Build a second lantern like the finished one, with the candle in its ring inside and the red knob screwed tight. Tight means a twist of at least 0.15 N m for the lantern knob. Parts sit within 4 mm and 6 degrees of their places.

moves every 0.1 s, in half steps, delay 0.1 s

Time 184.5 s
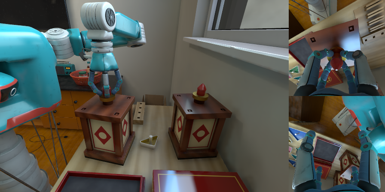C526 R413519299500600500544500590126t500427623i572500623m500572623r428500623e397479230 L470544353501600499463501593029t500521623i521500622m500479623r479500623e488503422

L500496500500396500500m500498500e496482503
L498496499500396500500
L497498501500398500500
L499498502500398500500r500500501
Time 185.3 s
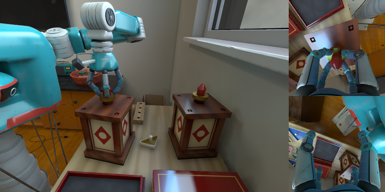C526 R413519299500600500544500590126t500427623i572500623m500572623r428500623e397479230 L470543353501600499407501463036t500524623i524500623m500475623r476500623e487497423

L500498500500396500500
L498496499500398500500e497486501
L497496501500396500500
L499498502500396500500
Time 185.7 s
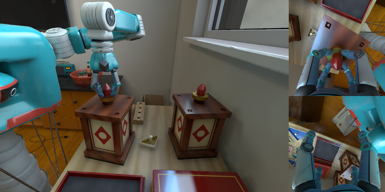C526 R413519299500600500543500590126t500427623i572500623m500572623r428500623e397479230 L470543353501600499460500408035t500524623i524500623m500476623r476500624e487495423

L499498502500396500500
L500496500500398500500
L498496499500396500500e496484500
L497498501500396500500
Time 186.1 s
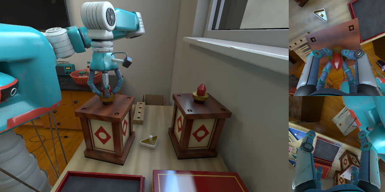C526 R413519299500600500544500590126t500427623i572500623m500572623r428500623e397479230 L470543353500600499536499407035t500524623i524500623m500476623r476500624e486493424

L499498502500398500500
L499498502500398500500
L497496501500396500500
L497496501500396500500
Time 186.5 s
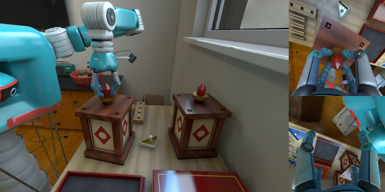C526 R413519299500600500544500590126t500427623i572500623m500572623r428500623e397479230 L470543353501600499592499460035t500524623i524500623m500476623r476500624e485490424

L500496500502396501500e496486498
L500498500502396501500
L498498499500414500500t500496501i495500500m500504501r506500500
L497498501500446500500
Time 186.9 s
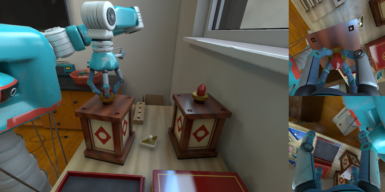C526 R413519299500600500544500590126t500427623i572500623m500572623r428500623e397479230 L470543353500600500593500537035t500524623i524500623m500476623r476500624e485488424

L499496502500468500500t500495500i494500500m500505500r506500500
L499496502500478500500t500494500i494500500m500506500r506500500
Lt500494500i494500500m500506500r506500500
L499498502500504500500t500496500i499500500m500506500r502500499
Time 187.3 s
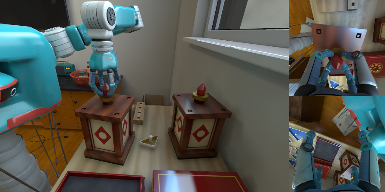C526 R413519299500600500544500590126t500427623i572500623m500572623r428500623e397479230 L470543353500600499577500563025t500519623i518500624m500481623r481500624e484487424

L499500502500518500500t500494497i492500496m500508496r510500495
L497500501500524500500t500486492i479500488m500520488r522500487
L497500501501544498500t500478486i469500479m500530479r532500478
L499500502500576500500t500477485i468500477m500532477r533500476e501502498
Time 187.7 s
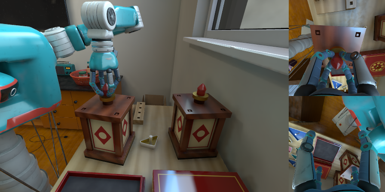C526 R413519299500600500544500590126t500427623i572500623m500572623r428500623e397479230 L470543353500600499583500556020t500516623i517500623m500483623r483500624e484488424

L497500501500598500500m500531478r533500477
L497500501498604499500t500480488i472500481m500528481r530500480
L497500501500604500500t500482489i474500484m500526484r527500483
L497500501500604500500t500480488i472500481m500528481r530500480
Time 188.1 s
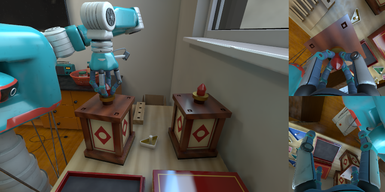C526 R413519299500600500544500590126t500427623i572500623m500572623r428500623e397479230 L470543353501600499600499492019t500516623i516500623m500484623r484500623e485489424

L497500501500604500500t500478486i469500478m500531478r532500477
L499500502500604500500e502508501
L499500502500604500500
L497500501500604500500
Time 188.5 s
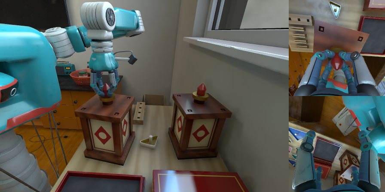C526 R413519299500600500544500590126t500427623i572500623m500572623r428500623e397479230 L470543353501600499565499424019t500516623i516500623m500484623r484500623e486491424

L497500501500606500500
L499500502500604500500
L499500502500604500500e502508501
L499500502500604500500
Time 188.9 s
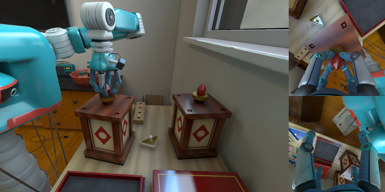C526 R413519299500600500544500590126t500427623i572500623m500572623r428500623e397479230 L470544353501600499491499400019t500516623i516500623m500484623r484500623e487494424

L499500502500604500500
L499500502500604500500
L497500501500606500500e503508499
L497500501500604500500
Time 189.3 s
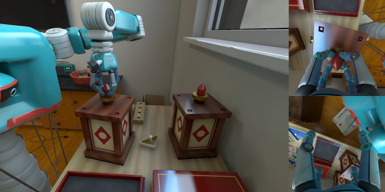C526 R413519299500600500544500590126t500427623i572500623m500572623r428500623e397479230 L470544353501600499423500436019t500516623i516500623m500484623r484500623e487497423

L499500502500604500500
L499500502500604500500
L499500502500604500500
L499500502500604500500e502510501
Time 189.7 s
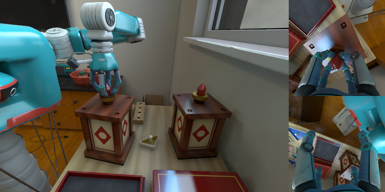C526 R413519299500600500544500590126t500427623i572500623m500572623r428500623e397479230 L470544353501600499400501509019t500516623i516500623m500484623r484500623e488499423

L499500502500604500500
L500500500500604500500
L500500500500604500500
L499500502500604500500e502510496
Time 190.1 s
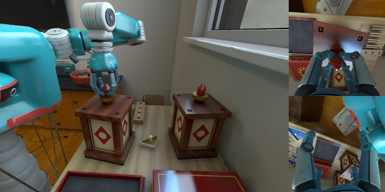C526 R413519299500600500543500590126t500427623i572500623m500572623r428500623e397479230 L470544353501600499437501577019t500516623i516500623m500484623r484500623e488502423

L499500502500590500500
L498500499500562500500
L498500499500534500500t500480487i472500481m500528481r529500481
L499500502500514500500t500478486i469500479m500531478r532500479
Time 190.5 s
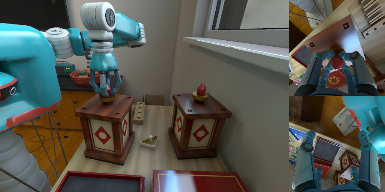C526 R413519299500600500544500590126t500427623i572500623m500572623r428500623e397479230 L470544353500600499496501600019t500516623i516500623m500484623r484500623e489504422

Li469500478
hold
hold
L498500499500492500500t500488494i483500491m500517491r518500491
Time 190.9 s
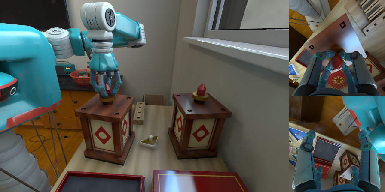C526 R413519299500600500544500590126t500427623i572500623m500572623r428500623e397479230 L470544353501600499502501600019t500516623i516500623m500484623r484500623e489504422

L498500499500484500500t500501500i499500500m500501500r501500500
L499500502500476500500t500501500i501500500m500499500r499500500
L499500502500466500500t500502500i502500500m500498500r498500500
L499500502500436500500t500503500i503500500m500497500r497500500
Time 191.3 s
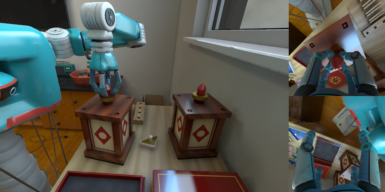C526 R413519299500600500544500590126t500427623i572500623m500572623r428500623e397479230 L470544353501600499492501600022t500518623i518500623m500482623r482500623e489504422

L499500502500406500500t500506500i506500500m500494500r494500500
L497500501500394500500t500507500i507500500m500494500r493500500e496484503
L498498499500390500500t500506500i507500500m500494500r493500500
L500498500499388502500t500502500m500495500r494500500
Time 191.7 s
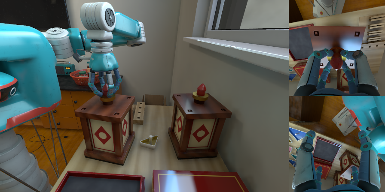C526 R413519299500600500543500590126t500427623i572500623m500572623r428500623e397479230 L470544353501600499437501578032t500523623i522500623m500478623r478500623e488501422

L500498500499388502500t500499500r497500500
L499498502500390500500i501500500
L499498502500392500500i499500500r500500501e496484504
L499498502500392500500i498500500m500502500r502500500
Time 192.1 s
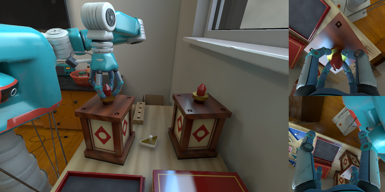C526 R413519299500600500544500590126t500427623i572500623m500572623r428500623e397479230 L470544353501600499400501505038t500524623i526500623m500474623r474500623e488499423

L497496501500392500500r502500500
L497496501500392500500r503500500
L498496499500392500500t500497499i496500499m500504499r505500499e496484503
L498498499500390500500t500493497i491500496m500508497r510500496
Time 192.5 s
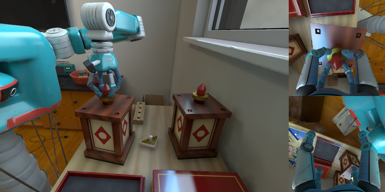C526 R413519299500600500544500590126t500427623i572500623m500572623r428500623e397479230 L470544353501600499428500431037t500524623i526500623m500474623r473500624e487496424

L499498502500392500500t500501500i498500500m500501500r503500499
L499498502500392500500t500503501
L499496502500392500500
L498496499500390500500r498500501e496482500
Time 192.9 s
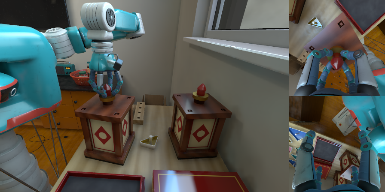C526 R413519299500600500544500590126t500427623i572500623m500572623r428500623e397479230 L470544353501600499502499400032t500523622i523500623m500477622r478500622e486494424

L498498499500390500500
L499498502500392500500
L499498502500392500500
L499498502502392501500
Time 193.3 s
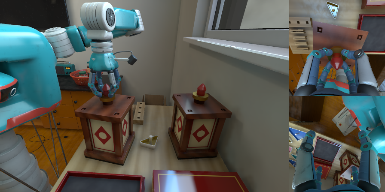C526 R413519299500600500544500590126t500427623i572500623m500572623r428500623e397479230 L470544353501600499575499434035t500524623i524500623m500476623r476500623e485491424

L497496501502392501500
L498496499500392500500
L500498500500392500500e495484502
L499498502500392500500
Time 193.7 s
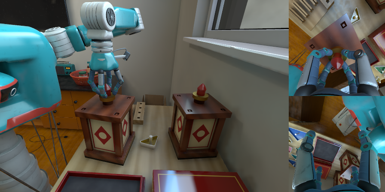C526 R413519299500600500544500590126t500427623i572500623m500572623r428500623e397479230 L470543353501600500600499509035t500524623i524500623m500476623r476500623e485489424

L497496501500398500500t500496500i496500500m500503500r504500500
L497498501500426500500t500495500i495500500m500504500r505500500
L500498500500456500500t500495500i495500500m500504500r505500500
L500496500500474500500t500495500i495500500m500504500r505500500
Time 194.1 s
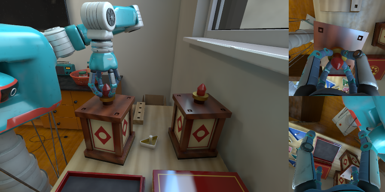C526 R413519299500600500544500590126t500427623i572500623m500572623r428500623e397479230 L470544353500600499569500572030t500521623i521500623m500478623r478500623e484487424

L499496502500482500500t500495500i495500500m500504500r505500500
L499498502500498500500t500495500i494500500m500504500r505500500
L497498501500512500500t500499499i498500499m500501500r502500499
L497500501500522500500t500491495i486500493m500513494r514500493
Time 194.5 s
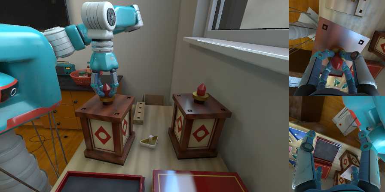C526 R413519299500600500544500590126t500427623i572500623m500572623r428500623e397479230 L470543353500600499560500580022t500517624i518500624m500481623r482500624e484486424

L497500501500532500500t500482490i475500484m500524486r526500484
L497500501500558500500t500477486i468500477m500531479r533500477
L498500499500586500500
L497500501500600500500m500529480e503506499
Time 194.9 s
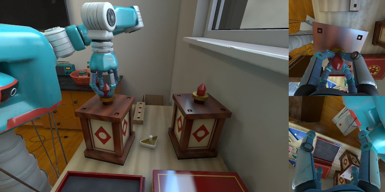C526 R413519299500600500544500590126t500427623i572500623m500572623r428500623e397479230 L470544353500600499580500561019t500516623i516500623m500483622r483500623e484488424

L499500502498602499500r531500478
L497500501498602499500
L497500501500602500500
L497500501500602500500
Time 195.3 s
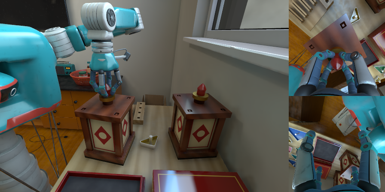C526 R413519299500600500544500590126t500427623i572500623m500572623r428500623e397479230 L470544353501600499599499489019t500515623i516500623m500483622r484500623e485489424

L497500501500602500500e503508499
L497500501500602500500
L497500501500602500500
L499500502500604500500
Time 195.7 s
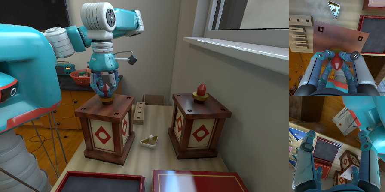C526 R413519299500600500544500590126t500427623i572500623m500572623r428500623e397479230 L470544353501600499564499423019t500515623i516500623m500483622r484500623e486492424

L499500502500604500500e503510499
L499500502500602500500
L497500501500602500500
L499500502500602500500
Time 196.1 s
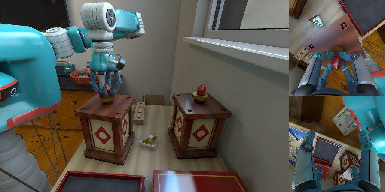C526 R413519299500600500544500590126t500427623i572500623m500572623r428500623e397479230 L470544353500600499491499400019t500515623i516500623m500483622r484500623e486494424

L499500502500602500500e502506501
L499500502500602500500
L499500502500602500500
L499500502500602500500
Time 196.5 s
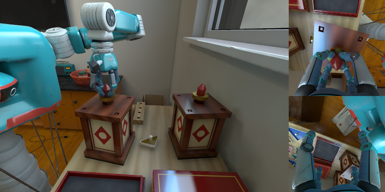C526 R413519299500600500544500590126t500427623i572500623m500572623r428500623e397479230 L470544353500600499424500435019t500515623i516500623m500483622r484500623e487496423

L499500502498602499500
L499500502498602499500e501510503
L499500502500602500500
L499500502500604500500
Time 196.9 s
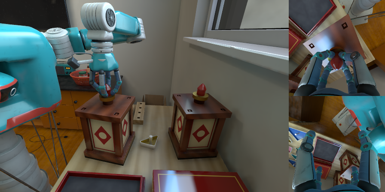C526 R413519299500600500544500590126t500427623i572500623m500572623r428500623e397479230 L470544353500600499400501506019t500515623i516500623m500483622r484500623e488499423

L500500500500600500500
L500500500500576500500
L498500499500548500500e501500498
L499500502500524500500i470500479
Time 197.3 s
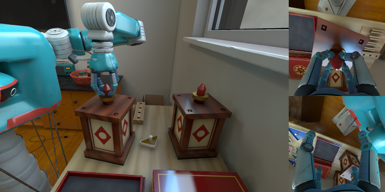C526 R413519299500600500543500590126t500427623i572500623m500572623r428500623e397479230 L470544353500600499427500568019t500515623i516500623m500483622r484500623e488501422

L499500502
L499500502498504499500
hold
hold
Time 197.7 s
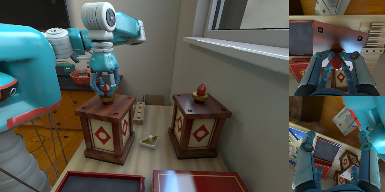C526 R413519299500600500544500590126t500427623i572500623m500572623r428500623e397479230 L470544353500600499434501575019t500515623i516500623m500483622r484500623e488501423

L497500501500516500500
L497500501500530500500
L500500500500534500500
L500500500500532500500
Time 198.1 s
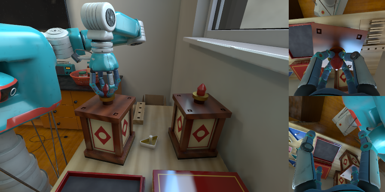C526 R413519299500600500544500590126t500427623i572500623m500572623r428500623e397479230 L470544353500600499442501581019t500515622i516500623m500483622r484500623e488501423

L497500501500522500500
hold
hold
Lt500483490i476500485m499524485r524500485
